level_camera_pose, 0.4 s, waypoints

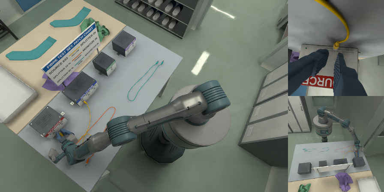R -462 1042 154, -68 49 54, -69 -16 -71, 17. Base. Camera 1082, 7 92 38, 100 -8 0
R385761288432549554431484429017 B500500500

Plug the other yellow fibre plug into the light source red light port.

R383766288432549554432483429017 B500499500
